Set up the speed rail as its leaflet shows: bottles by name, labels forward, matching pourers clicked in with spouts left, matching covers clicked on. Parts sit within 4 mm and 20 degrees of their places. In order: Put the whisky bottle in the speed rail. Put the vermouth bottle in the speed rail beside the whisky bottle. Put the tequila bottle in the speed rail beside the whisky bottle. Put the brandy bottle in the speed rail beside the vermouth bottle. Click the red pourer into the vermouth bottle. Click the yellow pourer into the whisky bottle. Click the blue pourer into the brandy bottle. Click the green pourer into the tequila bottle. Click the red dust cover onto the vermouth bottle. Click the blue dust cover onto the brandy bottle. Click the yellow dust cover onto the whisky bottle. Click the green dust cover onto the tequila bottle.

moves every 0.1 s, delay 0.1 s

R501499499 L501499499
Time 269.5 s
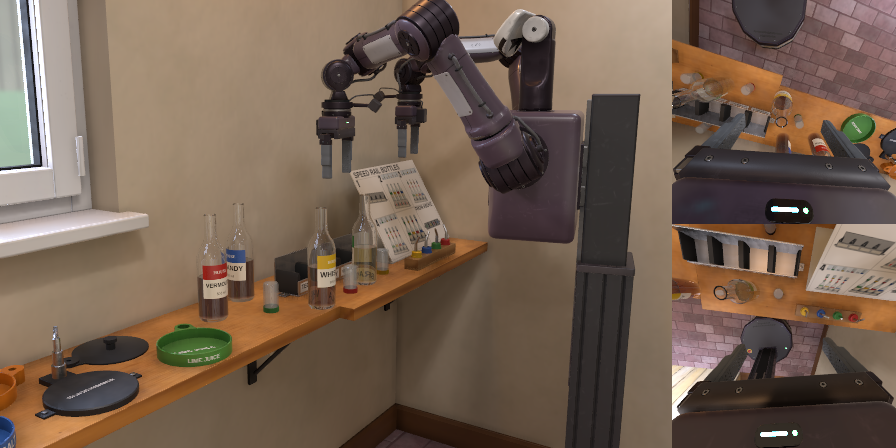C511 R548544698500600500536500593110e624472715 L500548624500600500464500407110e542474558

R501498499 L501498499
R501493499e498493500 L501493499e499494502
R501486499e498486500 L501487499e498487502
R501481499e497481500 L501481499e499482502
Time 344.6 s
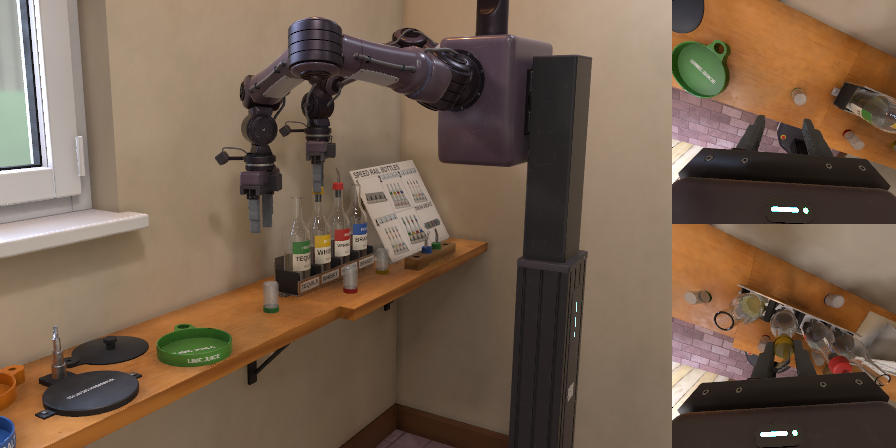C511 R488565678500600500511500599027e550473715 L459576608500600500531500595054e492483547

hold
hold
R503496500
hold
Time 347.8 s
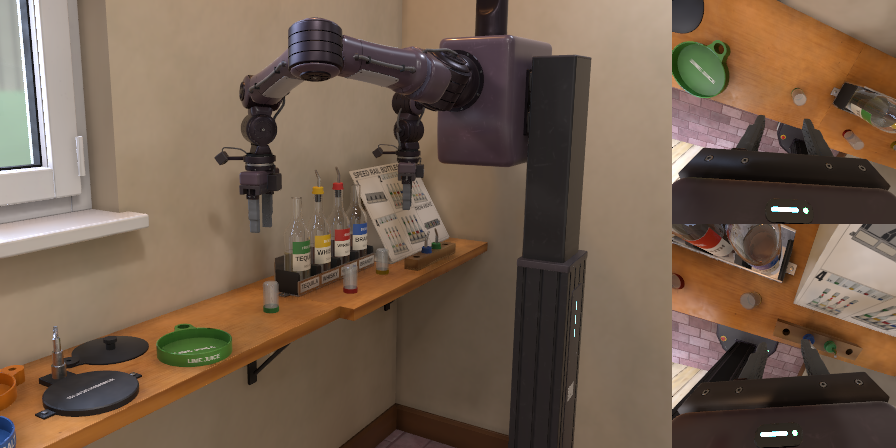C511 R555585720500600500517500598048e613485758 L459576608500600500531500595054e492484547

R533527525500501500500e545527500
R522525516501501500500e525523499
R510521507501501500500
R503511501
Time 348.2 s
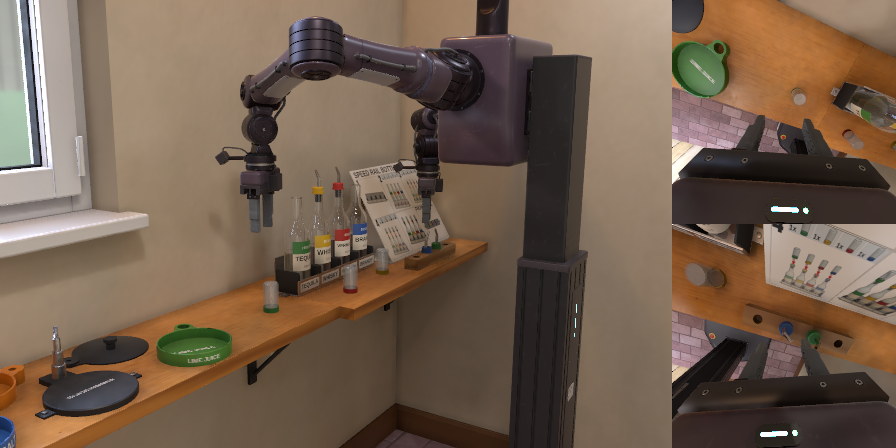C511 R567597729500600500519500598048e626495758 L459576609500600500531500595054e492483547

R501503500
hold
hold
hold
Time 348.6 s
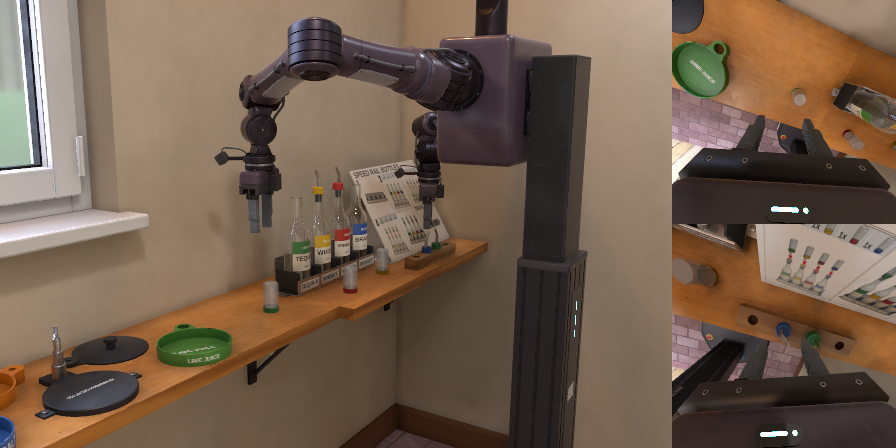C511 R567599729500600500519500598048e626495758 L459576608500600500531500595054e492483547

hold
R499499499
hold
R500500499
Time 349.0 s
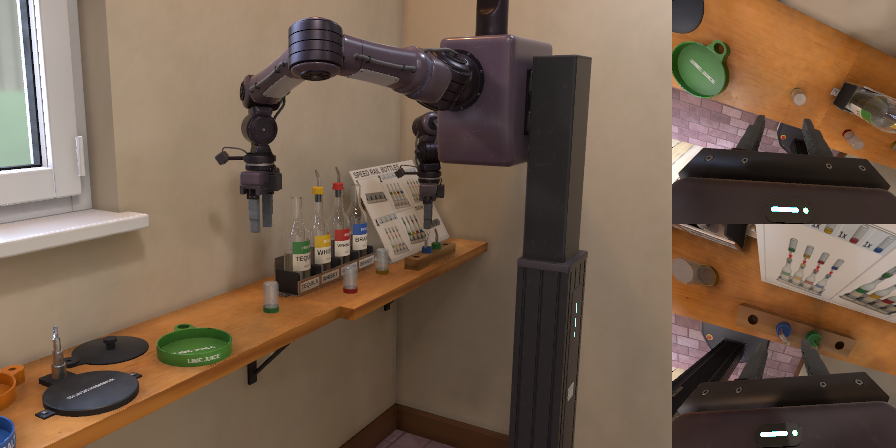C511 R567599729500600500519500598048e626495758 L459576609500600500531500595054e492483547

hold
hold
hold
R501509500
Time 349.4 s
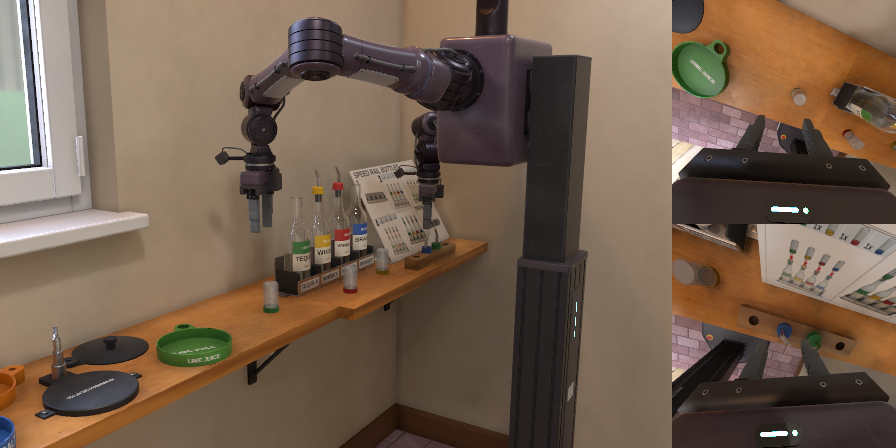C511 R566599729500600500519500598048e626495758 L459576609500600500531500595054e492483547

R501519500e493510501
R501529500500500499500e489515501 Le499497503
R501534500e485515501
R501530500
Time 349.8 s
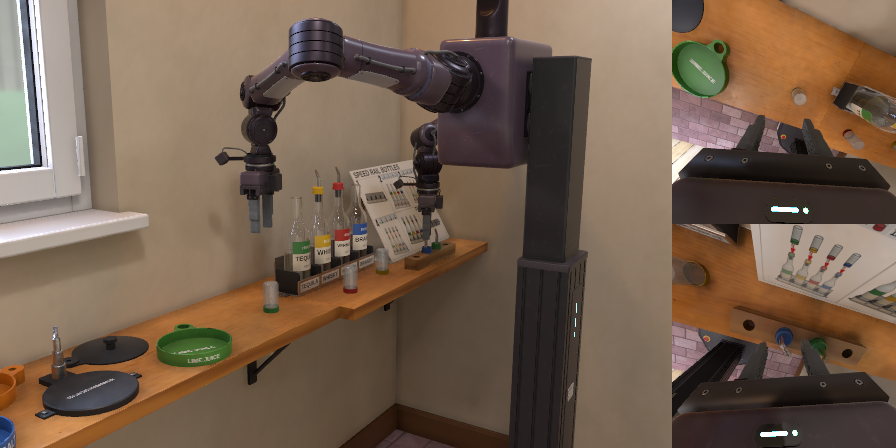C511 R566611729501600500519500598048e621500759 L459576609500600500531500595054e492483547

R501522500
R501510499
hold
R501499500
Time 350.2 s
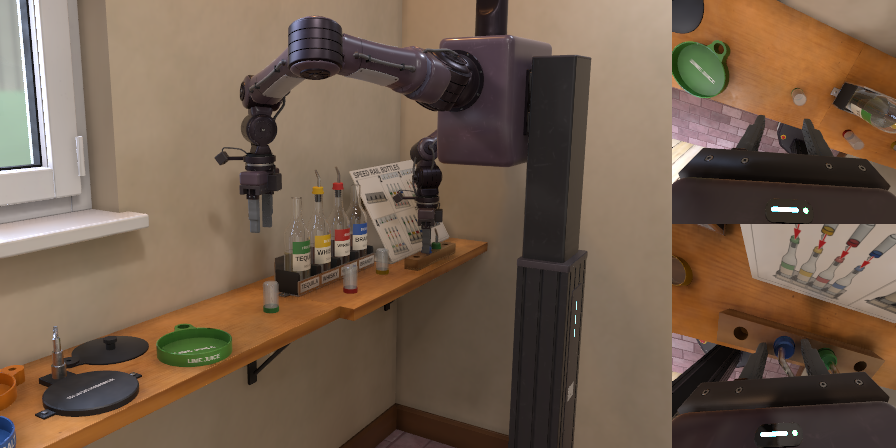C511 R566617729501600500519500598048e619503759 L459576609500600500531500595054e492483547

R501499500500500501460
R501500500500500501460
R501500500500500500460
hold
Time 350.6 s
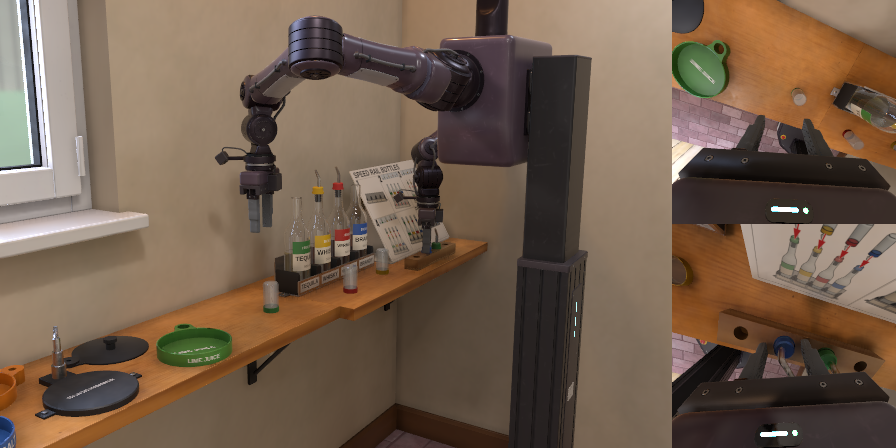C511 R567617729500600500519500598044e619503759 L459576609500600500531500595054e492483547

R501499500500500500460
R501499500500500500470
hold
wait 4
R501488499500494500500
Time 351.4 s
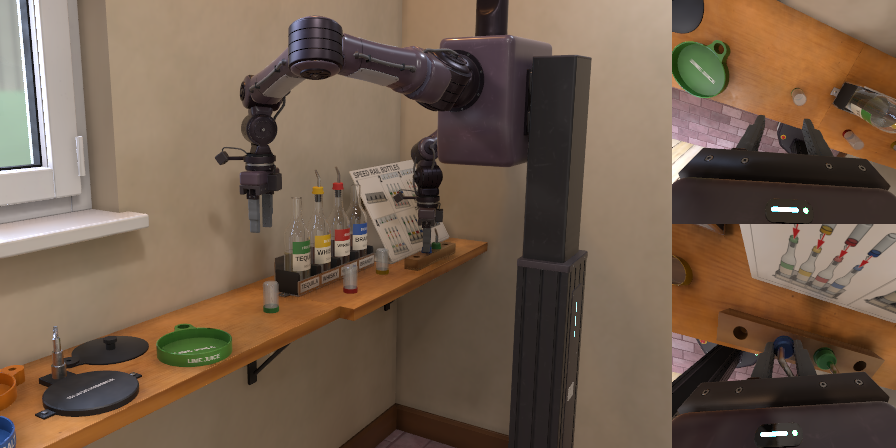C511 R567617729500600500519500598027e619503759 L459576609500600500531500595054e492483547

R500476499500486500500
R496471499500476500500
R491469498500467500500
R489469498500463500500e491484502
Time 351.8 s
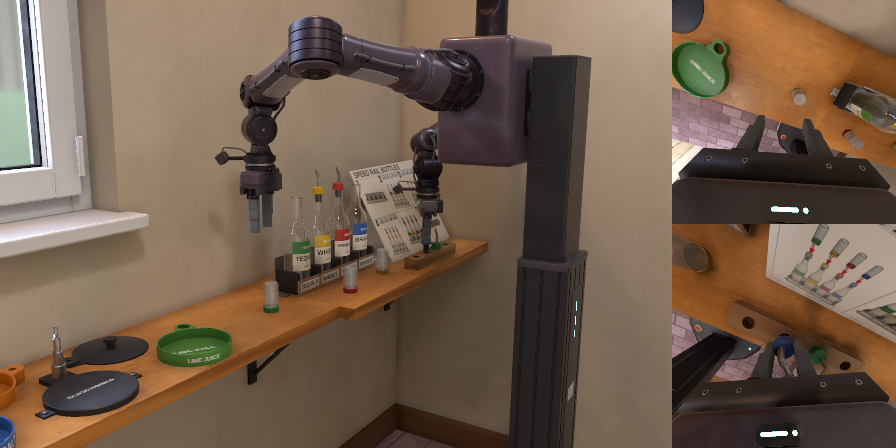C511 R565607729500600500491500600027e622498759 L459576609500600500531500595054e492483547

R488470498500463499500
R487470498501463499500
R485470497500463500500
R483472497500464500500
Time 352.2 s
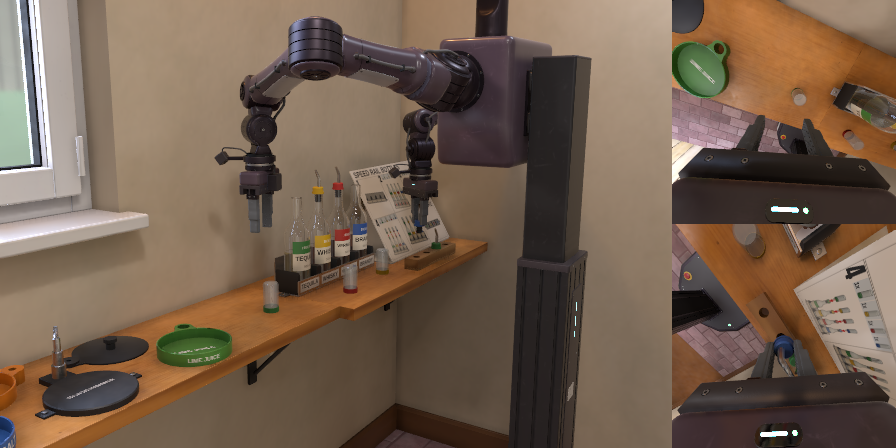C511 R559593728501600500439500579027e617492759 L459576609500600500531500595054e492483547

R481473496500464500500
R480475495500463500500e478484498
R479476495500463500500e477484497
R477477494500463500500e476484496
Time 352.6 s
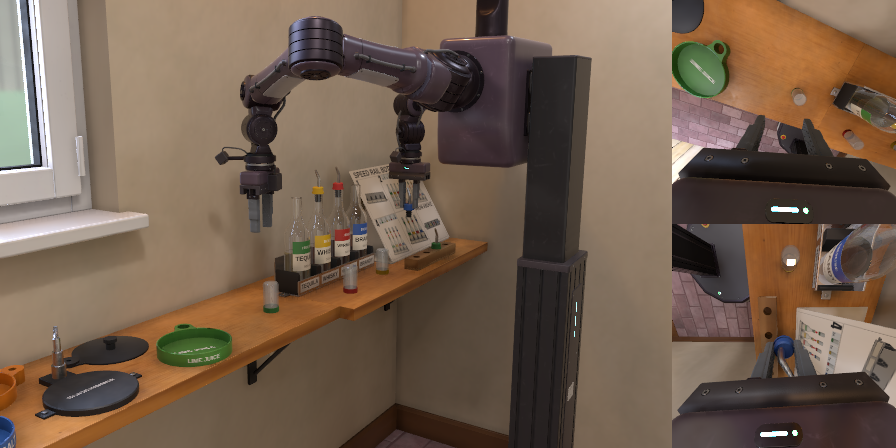C511 R550582726500600501406500534027e609485758 L459576609500600500531500595054e492483547

R477478494500463500500e476486495
R476479493500464500500e475478492
R476480493500464501500e475474489
R475479494500463501500e477479489
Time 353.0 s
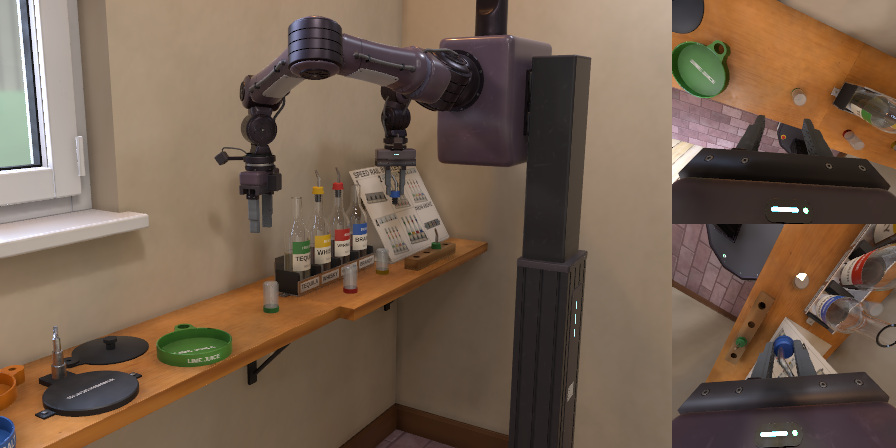C511 R539572724500600501402501478027e599476755 L459576609500600500531500595054e492483547

R475480493500463500500e476484489
R475481493500463500500e477485488
R475480494500463500500
R475480494500463500500
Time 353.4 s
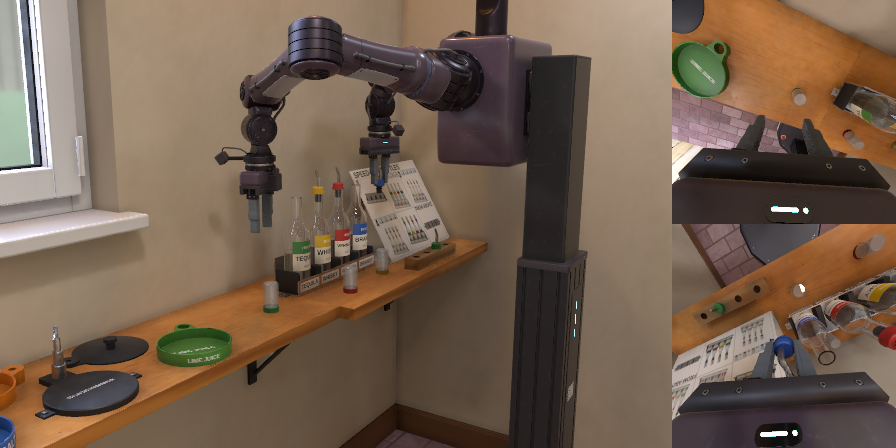C511 R527563721500600501430501429027e590469750 L459576608500600500531500595054e492483547

R475481493500464501500
R477483493500466501500
R480487494500469500500
R486497497500476500500e485493488
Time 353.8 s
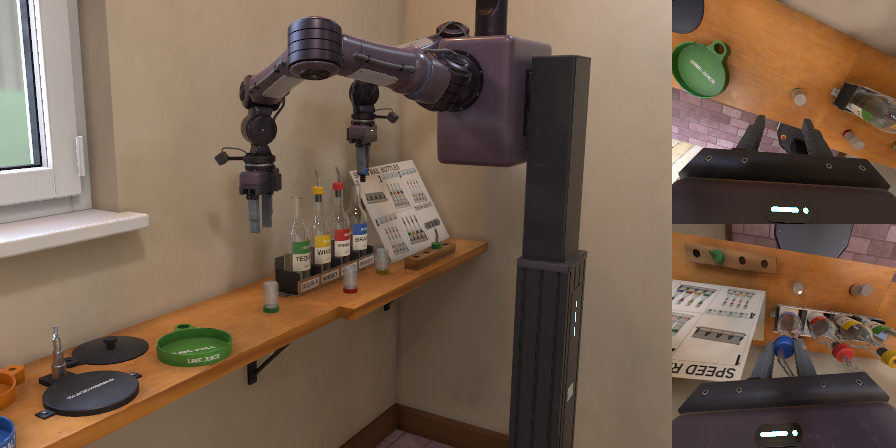C511 R516556717500600501476501403027e582464743 L459576608500600500531500595054e492483547

R494506499500483500500
R499506500500491501500
hold
hold
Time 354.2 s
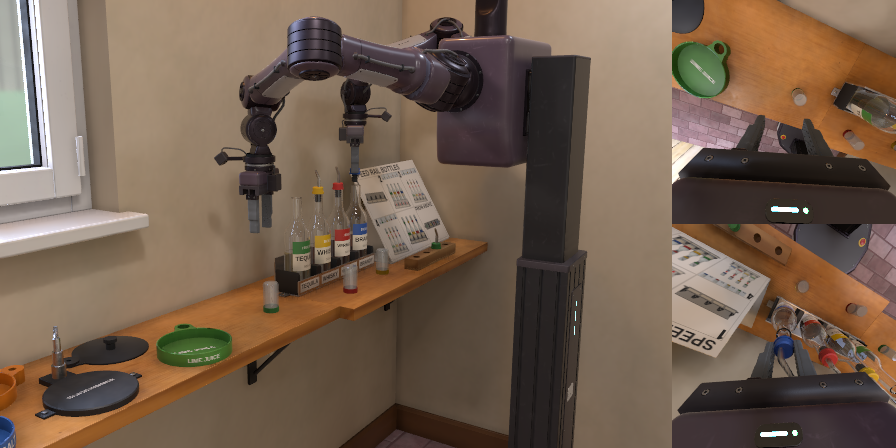C511 R513557717499600501498501400027e580463742 L459576608500600500531500595054e492483547

hold
hold
hold
R502503500499500499500
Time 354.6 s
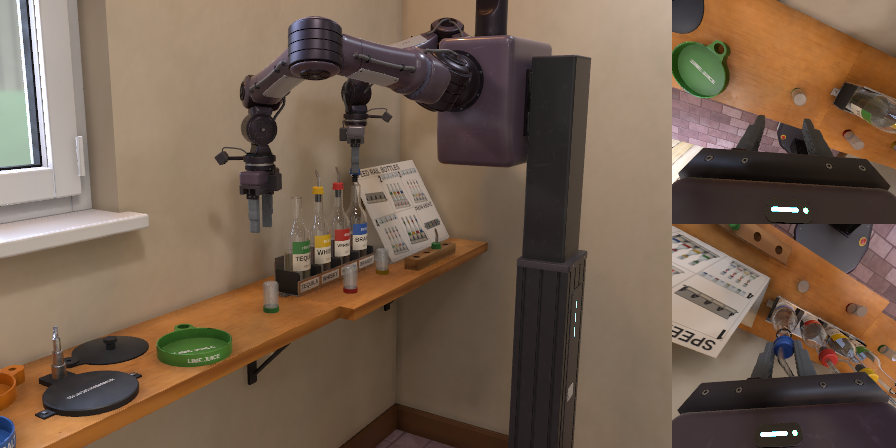C511 R513557717499600501498501400027e580463742 L459576608500600500531500595054e492483547

R503507500
R503510500
R502511501
R502511500
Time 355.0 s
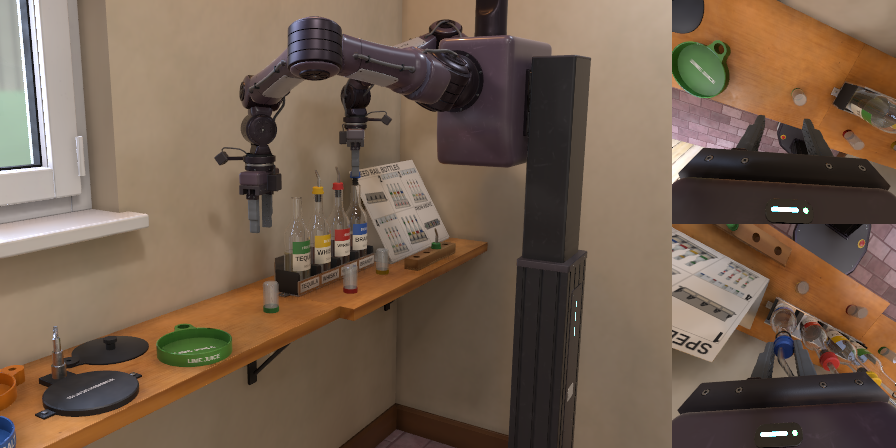C511 R513561717500600500498500400027e579465743 L459576608500600500531500595054e492483547

R502511500
R502510500
R502508500
R502507500
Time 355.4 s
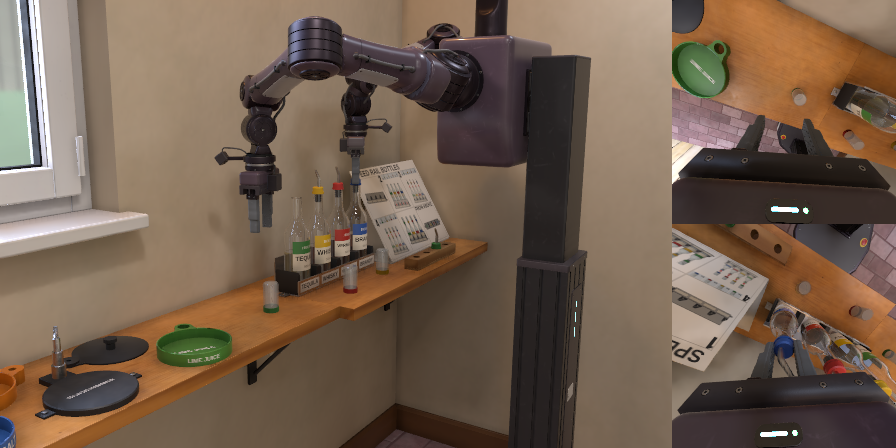C511 R513565717500600500497500400027e578467743 L459576608500600500531500595054e492483547

R501509500
hold
hold
R502503501
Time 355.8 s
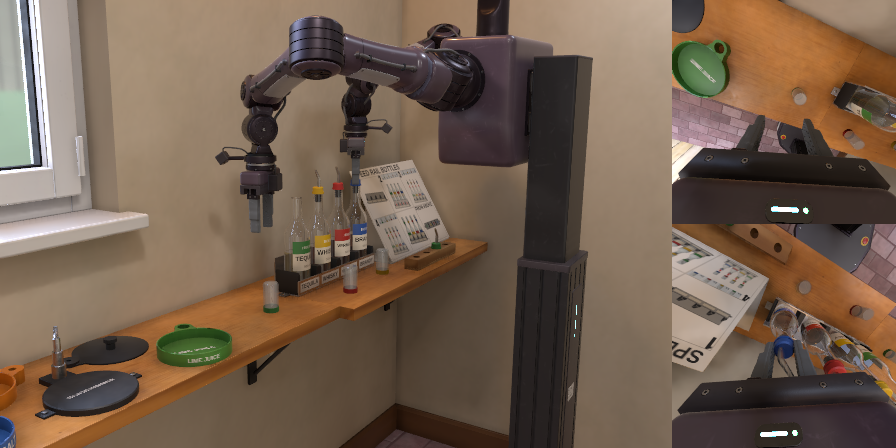C511 R513565717500600500497500400027e577467743 L459576608500600500531500595054e492483547

R502498501
R502497500
hold
hold
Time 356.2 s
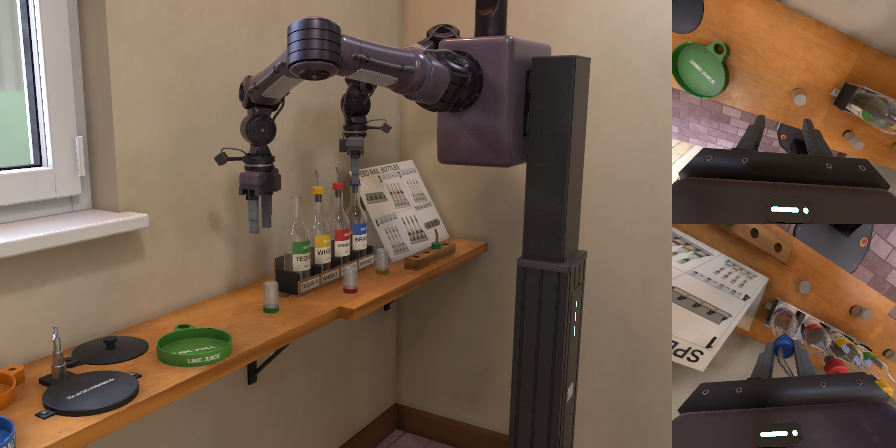C511 R513565717500600500498500400027e578467743 L458576609500600500531500595054e492483547

hold
hold
R501498500500500500510
R500500500500500500521
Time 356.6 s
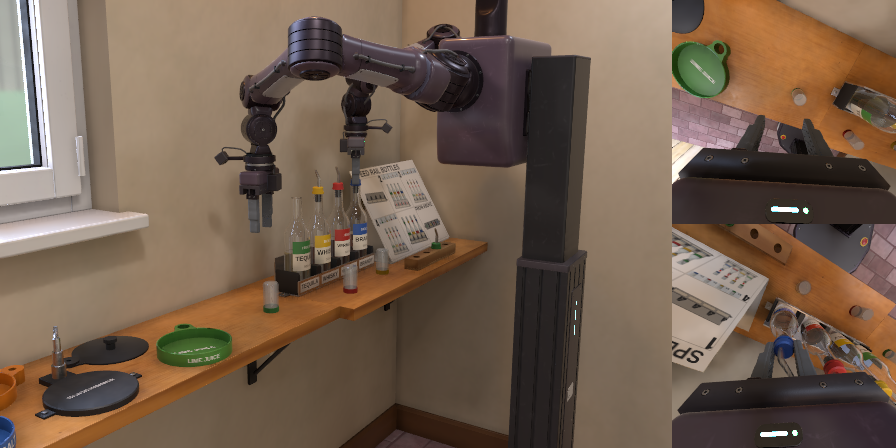C511 R513565717500600500498500400027e578467743 L459576608500600500531500595054e492483547

hold
hold
hold
R502498501500501500500
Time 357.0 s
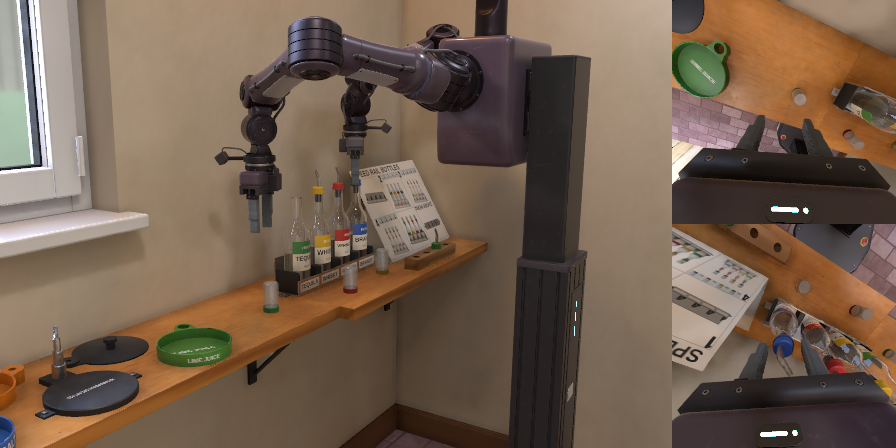C511 R513565716500600500498500400048e578467743 L459576608500600500531500595054e492483547

R502488501500505499500
R503477500500510499500
R508476499500516499500
R517481499499521499500
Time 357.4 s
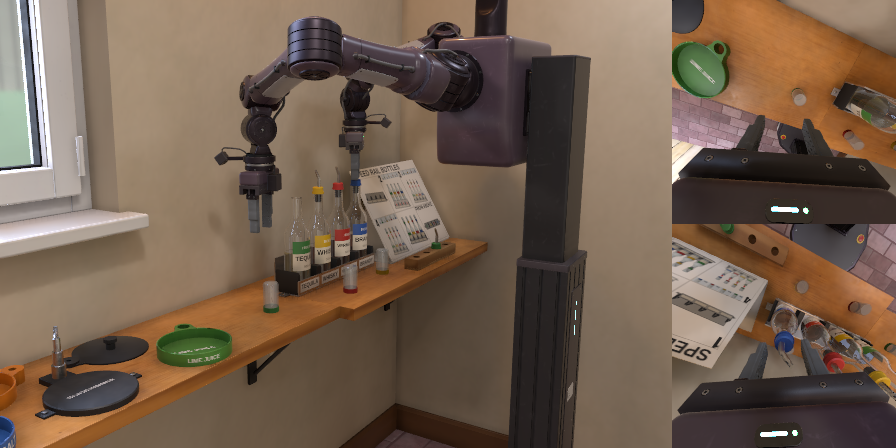C511 R514558717501600500486500401048e580465743 L459576608500600500531500595054e492483547

R530489499499527499500e521492507
R541496501500533499500e529492509
R545506504499536498500e532504515
R544514507498537498500e533515518
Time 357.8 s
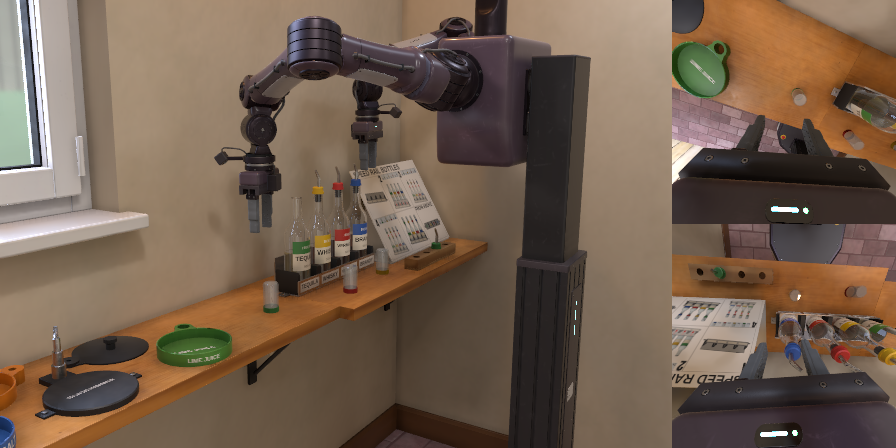C511 R527555717502600499445500416048e593463748 L459576608500600500531500595054e492483547

R540521512498537498500e532520517
R536525515499537498500e533522516
R533528517499537499500e533524513
R531529518498537499500e536527511
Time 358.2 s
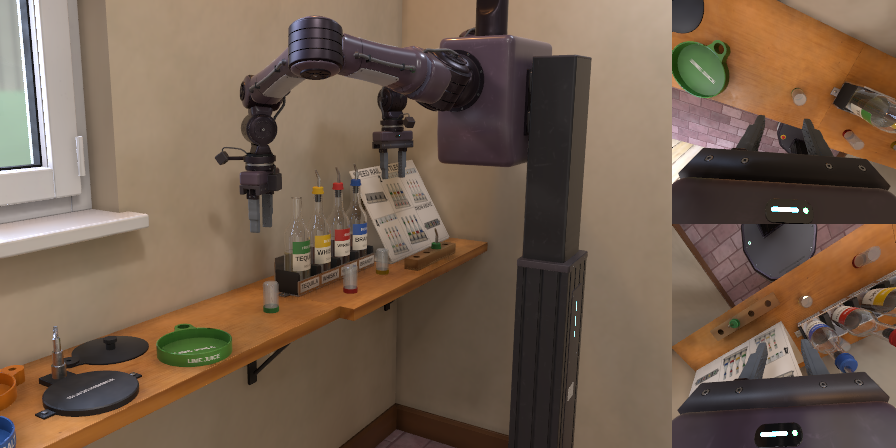C511 R544565722503600495409500460048e609473755 L459576609500600500531500595054e492483547

R531530519498537499500e536530508
R530530520498537500500e539528504
R529530520498537501500
R529530519499537500500
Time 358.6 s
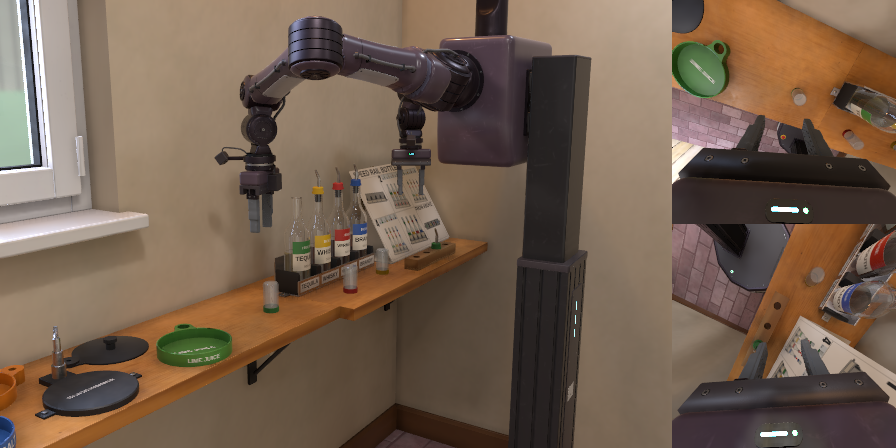C511 R557578731499600490401500516048e627486757 L459576609500600500531500595054e492483547

R530529519499537500500e541528493
R530528519499537501500e543526489
R532524518499535501500
R531519516499532501500
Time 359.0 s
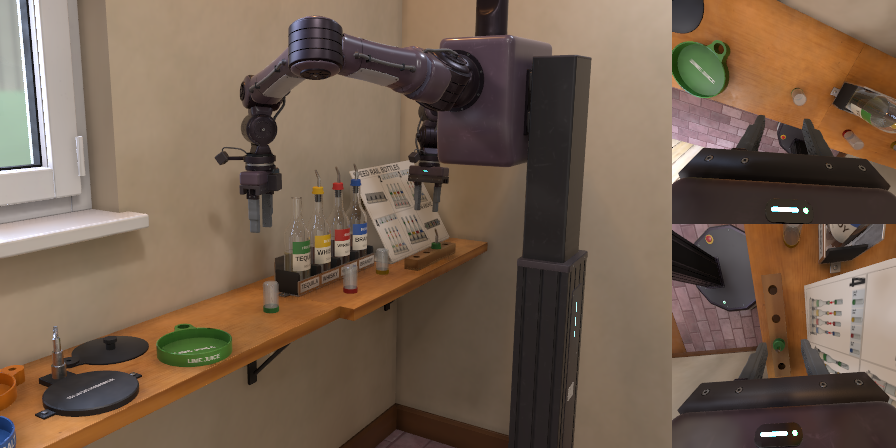C511 R570591740492599491426501567048e646496752 L459576609500600500531500595054e492483547

R522516511500524501500
R512513505500516501500
R504507502500508501500
hold
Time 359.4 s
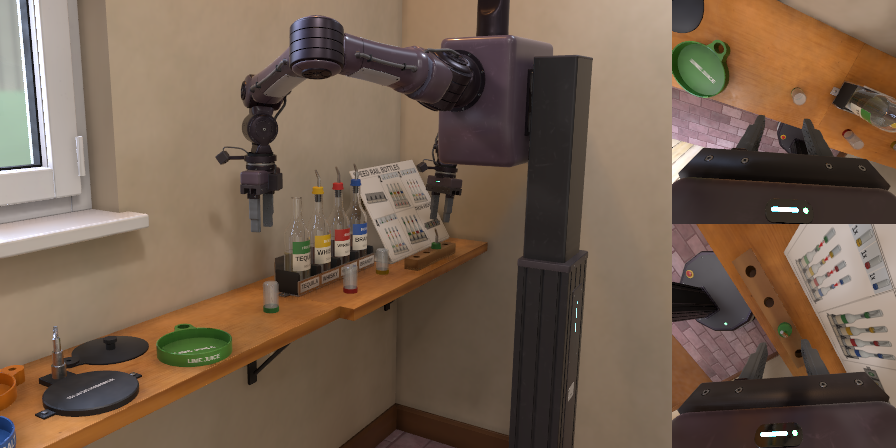C511 R578598744488599493452500587048e654499748 L459576609500600500531500595054e492483547

R500499499
hold
hold
hold
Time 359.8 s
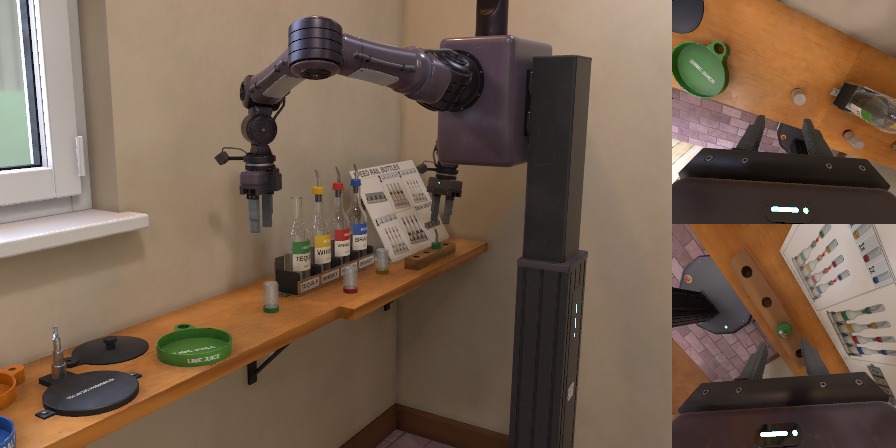C511 R578598744488599493452500588048e654499748 L459576609500600500531500595054e492483547

R499509499
R497519499
R497529498
R496534498e477505512 Le498499502
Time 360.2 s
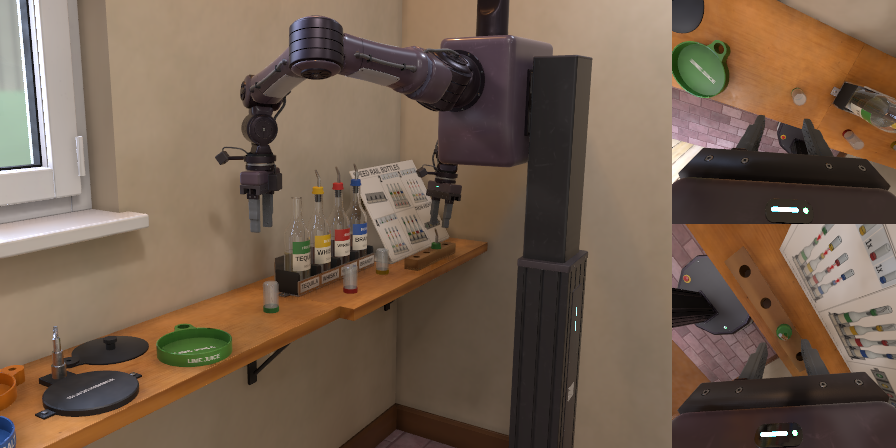C511 R577604744488599493452500588048e649498751 L459576609500600500531500595054e492483547

R497530497
R499522497
R499510499
hold
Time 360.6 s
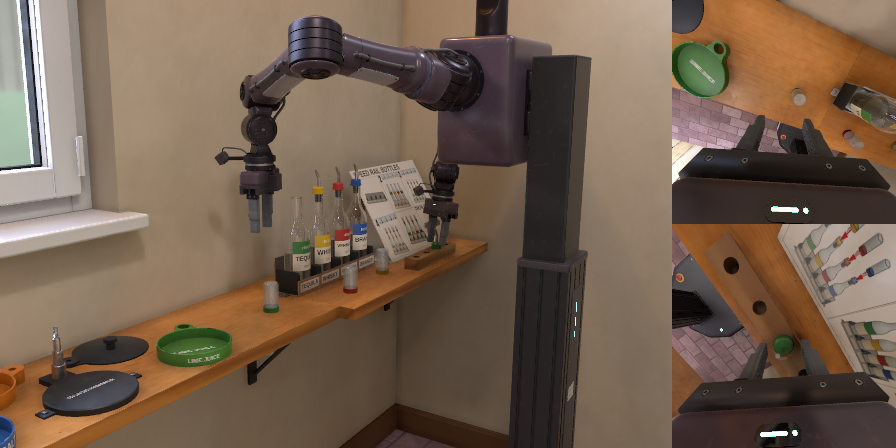C511 R575616743488599493452501588048e642501753 L459576609500600500531500595054e492483547

hold
R501499500500500500460
R501500500500500500460
R501500500500500500460
hold
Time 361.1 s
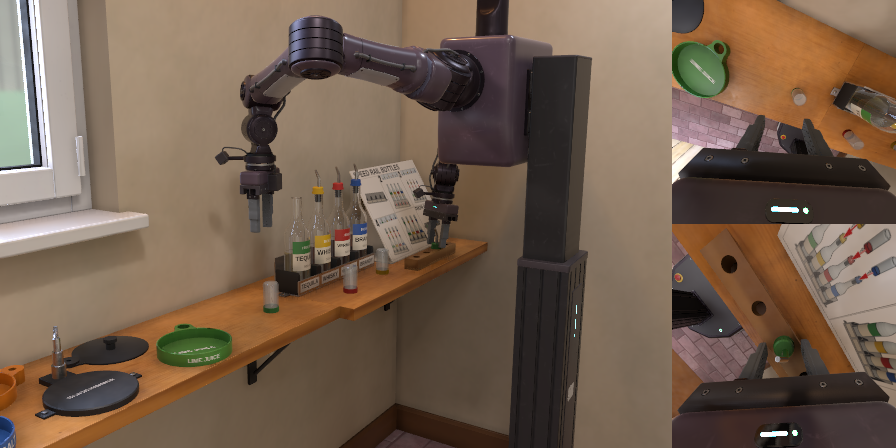C511 R575616743488599493452500588048e642501753 L459576609500600500531500595054e492483547

hold
R501499499501500500462
hold
R501499500500500500500
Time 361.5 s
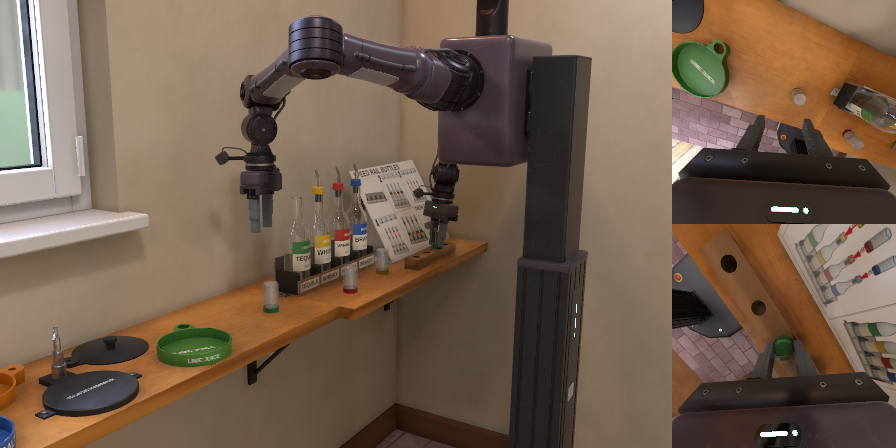C511 R575616743488599494452500588027e642501753 L459576609500600500531500595054e492483547

hold
hold
R500500499
hold
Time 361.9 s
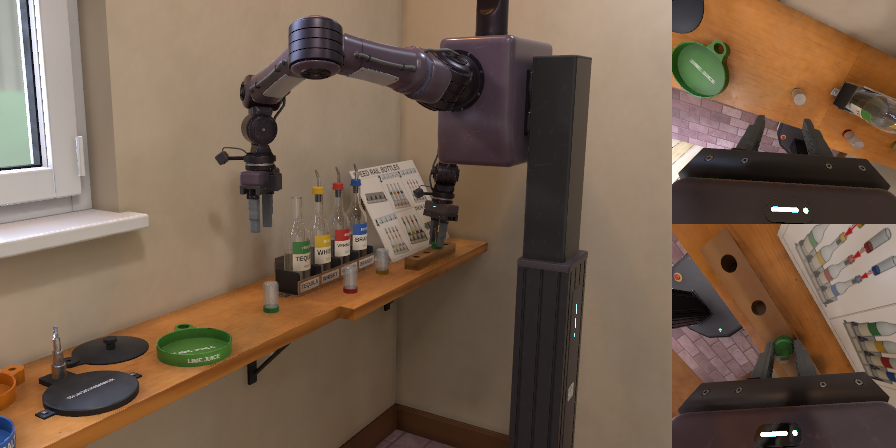C511 R575616743488599493452500588027e642501753 L459576609500600500531500595054e492483547

hold
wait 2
R501486500
R500473498
R493467492
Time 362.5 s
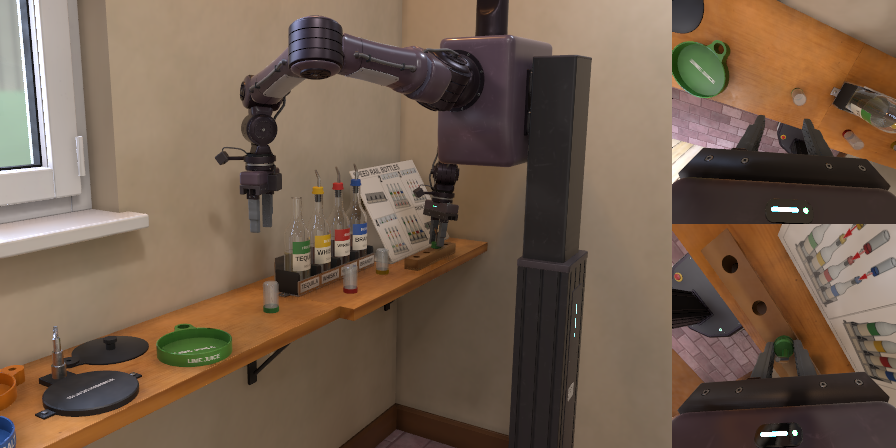C511 R575612743488599494452500588027e646500752 L459576609500600500531500595054e492483547

R484466485
R472467476
R462470467
R457473463e447494517
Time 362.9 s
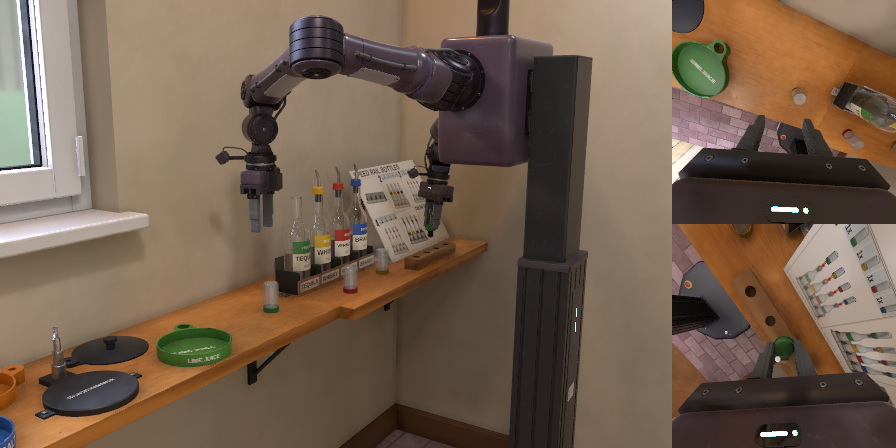C511 R566598735488599494452500588027e638498755 L459576609500600500531500595054e492483547

R456475461e439491514
R458475461e438491508
R459475460e437492502
R460474459e438490497
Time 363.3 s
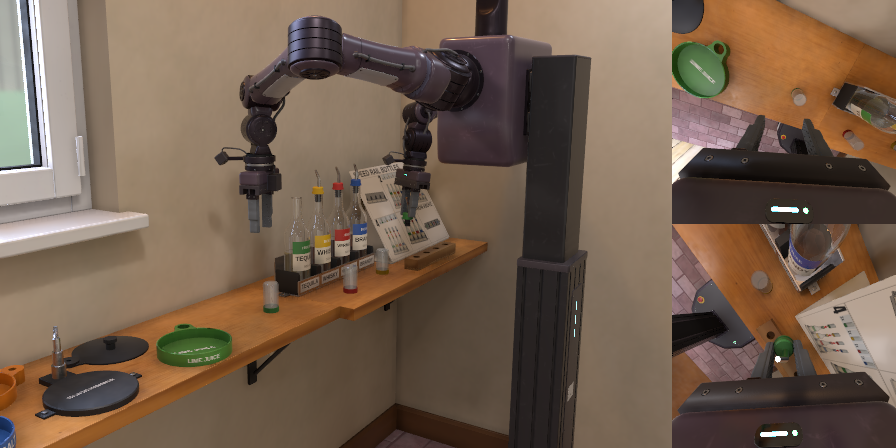C511 R547587718488599494452500587027e611494759 L459576609500600500531500595054e492483547

R461473458e438488491
R463473458e442486486
R464473457e444475479
R464472456e447464472
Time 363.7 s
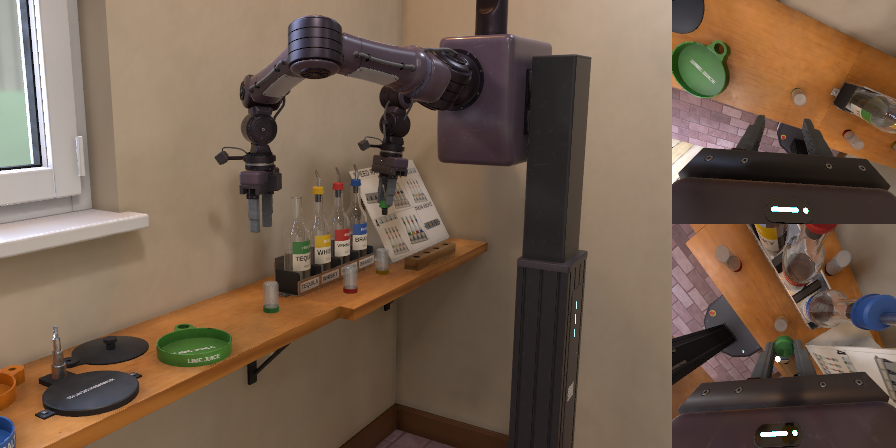C511 R529575699489599494452500588027e585487752 L459576608500600500531500595054e492483547

R464471457e451468467
R464473458e457480467
R462474460e462476461
R458477463e465477457
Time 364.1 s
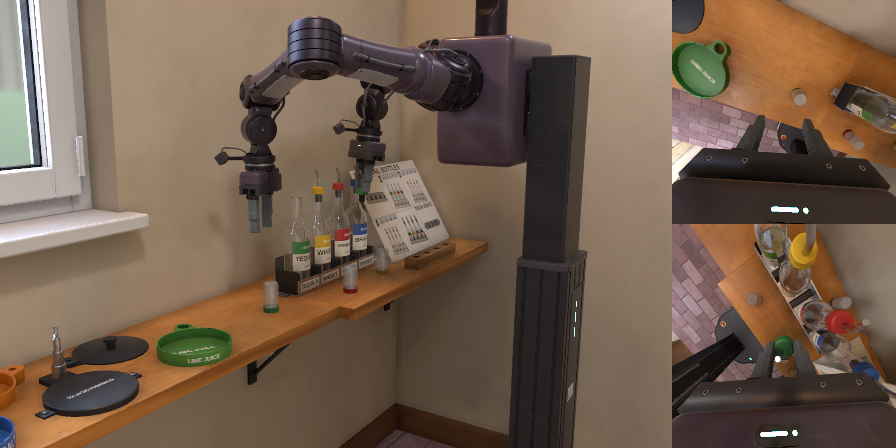C511 R512563680489599494452500588027e565474736 L459576608500600500531500595054e492483547

R454480465e466487456
R450486469e467496454
R448491474e471500452
R452494480
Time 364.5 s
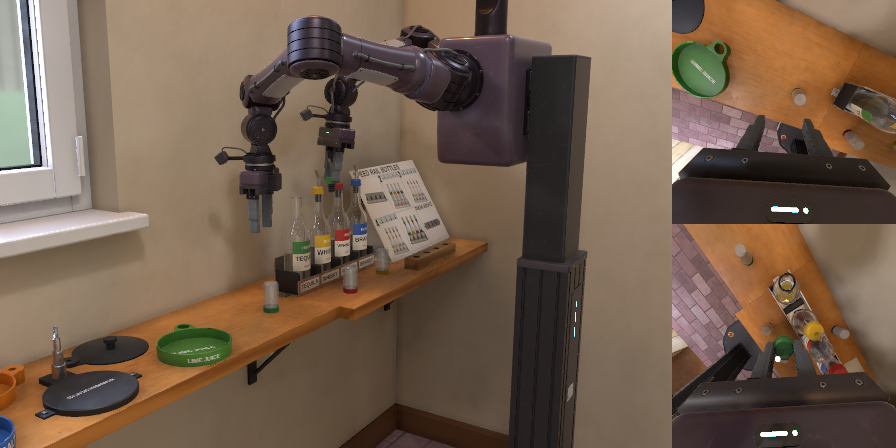C511 R491556665489599494452500588027e551470716 L459576608500600500531500595054e492483547

R460495485
R476501492
R490507497
R498506500
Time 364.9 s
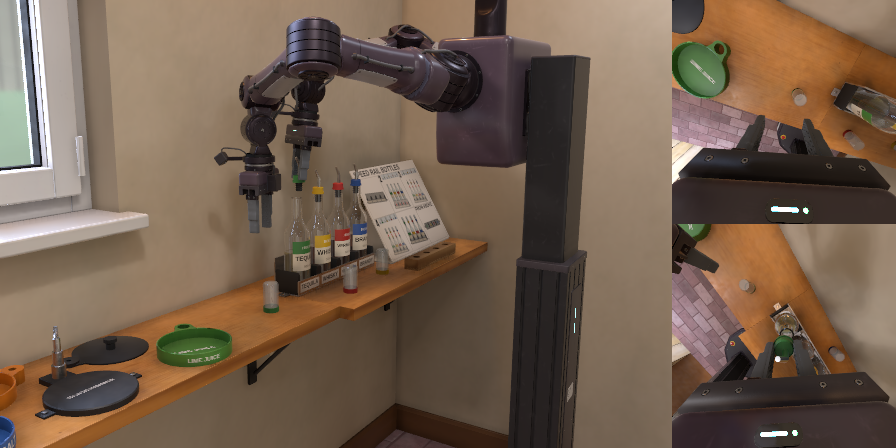C511 R476556659489599494452500587027e545472704 L459576608500600500531500595054e492483547

hold
hold
hold
hold
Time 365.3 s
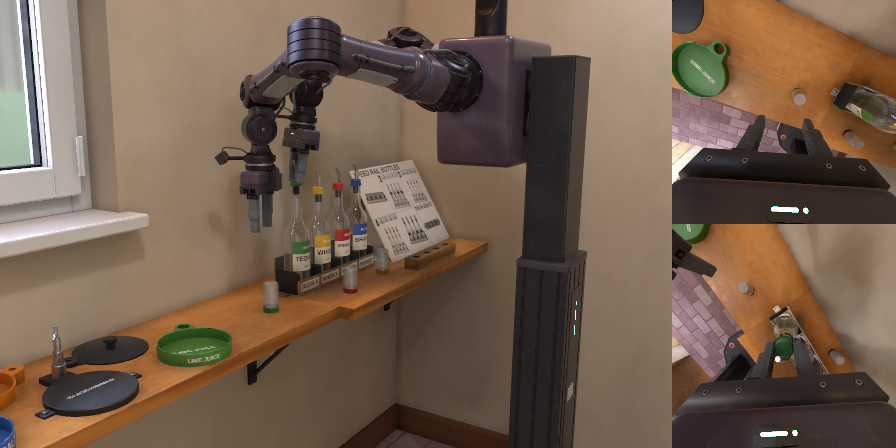C511 R475557659488599493452500588027e545473704 L459576609500600500531500595054e492483547

hold
R503499502
hold
R503499501
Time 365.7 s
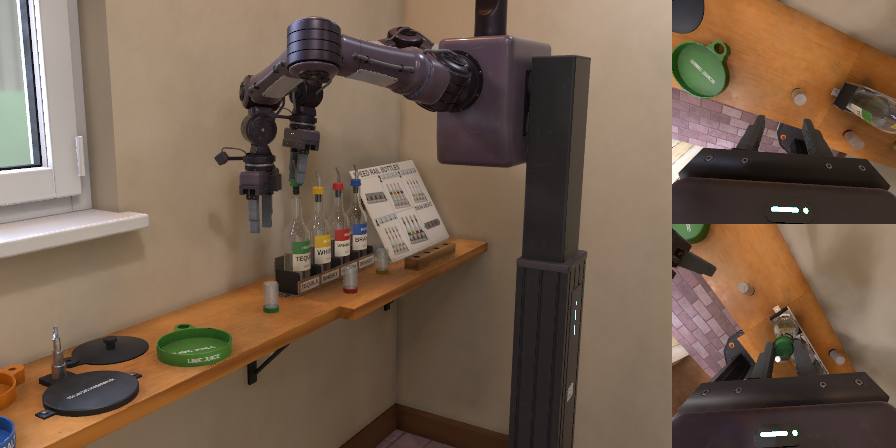C511 R475557659488599494452500588027e545473704 L459576608500600500531500595054e492483547

hold
hold
hold
R502503502
R502506503
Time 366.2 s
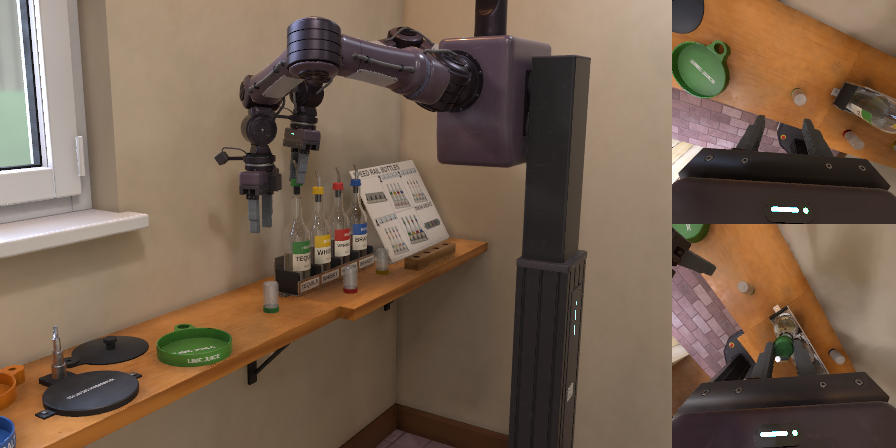C511 R475557659488599494452500588027e545473704 L459576608500600500531500595054e492483547

R502509502
R501511501
R501511500
R502511500
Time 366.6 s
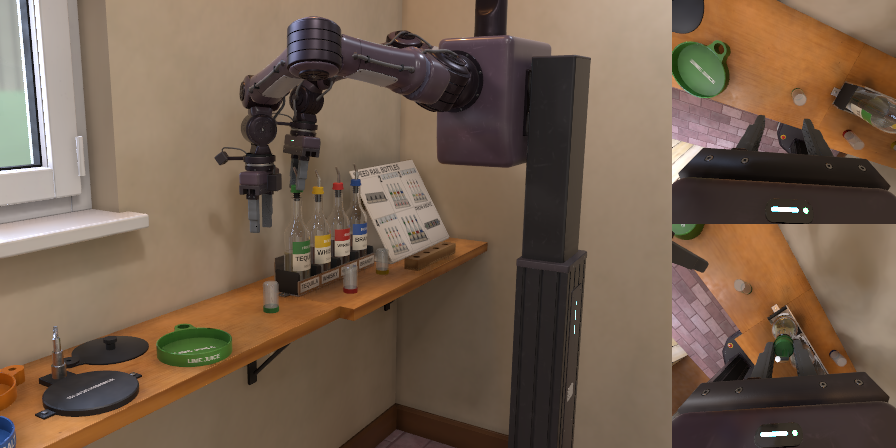C511 R475562660488599493452500588027e545476705 L459576608500600500531500595054e492483547

R502510500
R502508500
R503507501
R503508501
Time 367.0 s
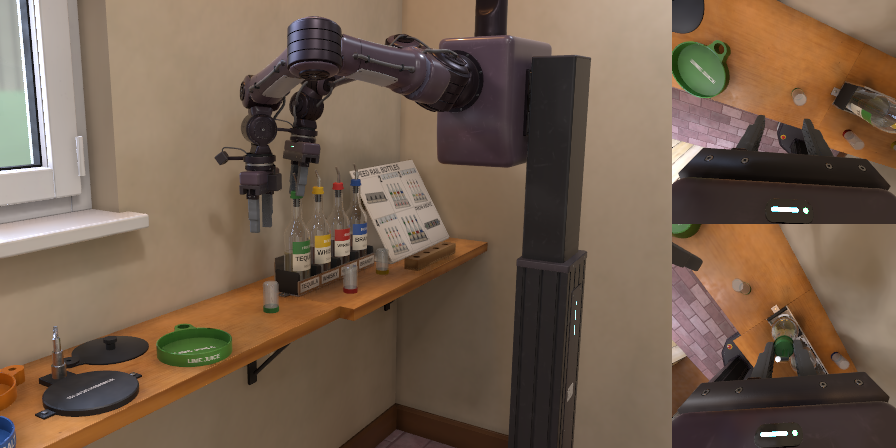C511 R475565660488599493452500588027e544477705 L459576608500600500531500595054e492483547

R503509501
R503508501
R503503501
R503497501
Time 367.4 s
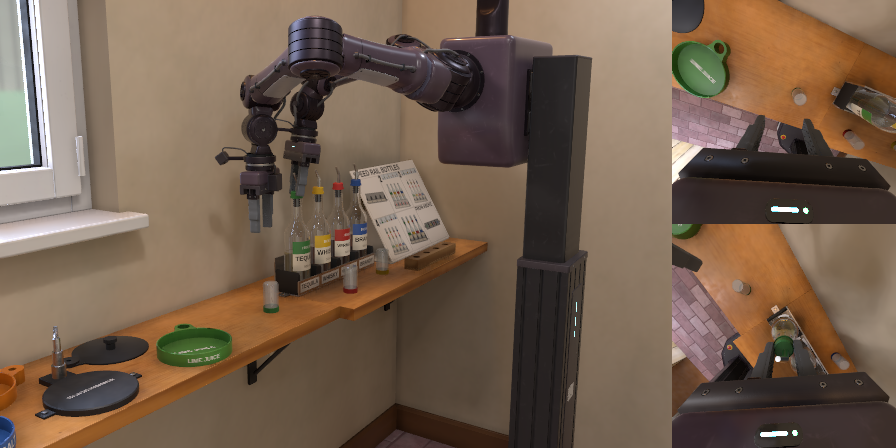C511 R475565660487599493452500588027e544478705 L459576608500600500531500595054e492483547

R503496501
hold
R503496500
hold
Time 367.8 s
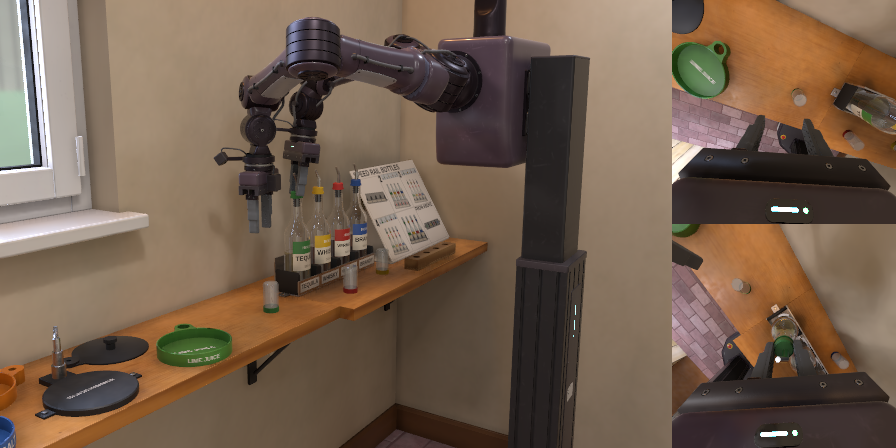C511 R475564660488599493452500588027e544477705 L458576608500600500531500595054e492483547

hold
hold
R502499501500500500510
R502500501500500500521
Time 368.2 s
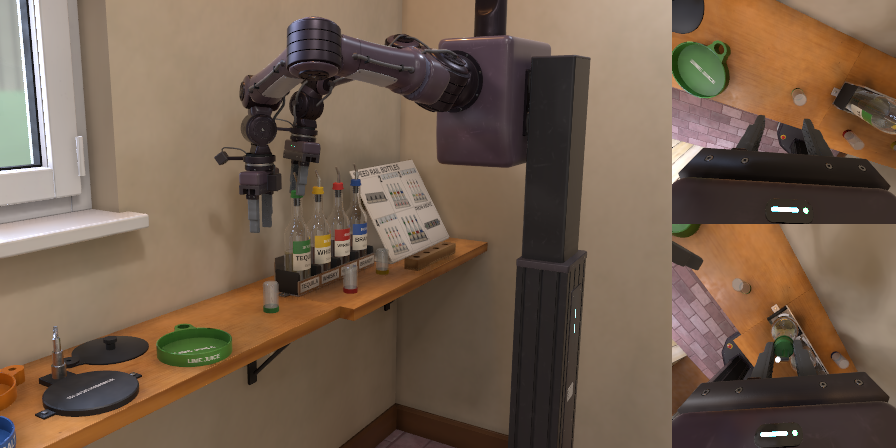C511 R475564660488599493452500588027e544477705 L459576608500600500531500595054e492483547

hold
hold
hold
R502498500
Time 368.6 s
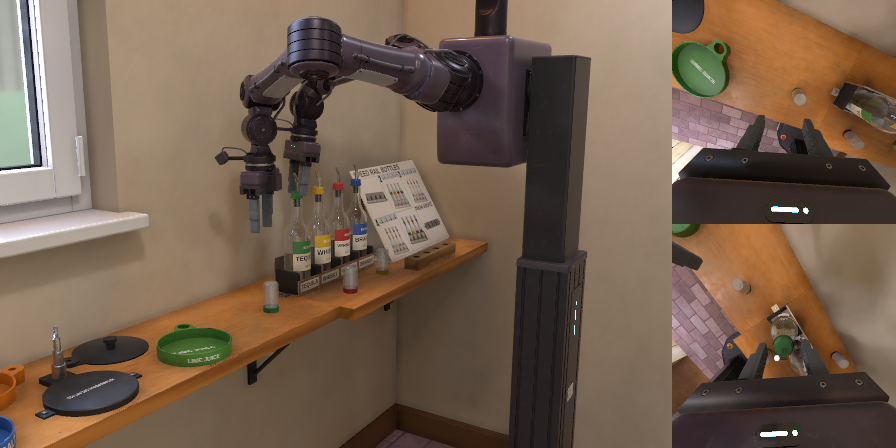C511 R475564660488599493452500588048e544477705 L459576608500600500531500595054e492483547

R502487501e501491496
R504473501
R506460502
R508455501500500500506
